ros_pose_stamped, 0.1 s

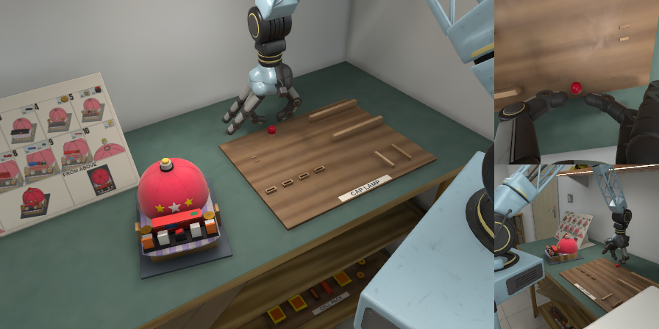R 694 -192 49, 0 0 -100, 53 85 0, 26, tips 0 -26 158, 30 124 158, 0 23 160, -30 123 159. Camera 77 481 656, 56 -52 -64, -71 -70 -6
pose: {position: {x: 0.6938, y: -0.1921, z: 0.0491}, orientation: {x: 0.276, y: 0.961, z: 0.002, w: 0.002}}
gripper: {position: 0.0259}
thumb: {thumb_x: 0.0000, thumb_y: -0.0258, thumb_z: 0.1579}
index: {index_x: 0.0303, index_y: 0.1238, index_z: 0.1579}
middle: {middle_x: 0.0000, middle_y: 0.0234, middle_z: 0.1604}
ring: {ring_x: -0.0303, ring_y: 0.1231, ring_z: 0.1585}

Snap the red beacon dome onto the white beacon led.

pose: {position: {x: 0.6950, y: -0.1921, z: 0.0450}, orientation: {x: 0.276, y: 0.961, z: 0.001, w: 0.002}}
gripper: {position: 0.0257}
thumb: {thumb_x: 0.0000, thumb_y: -0.0250, thumb_z: 0.1580}
index: {index_x: 0.0303, index_y: 0.1254, index_z: 0.1572}
middle: {middle_x: 0.0000, middle_y: 0.0236, middle_z: 0.1603}
ring: {ring_x: -0.0303, ring_y: 0.1246, ring_z: 0.1570}
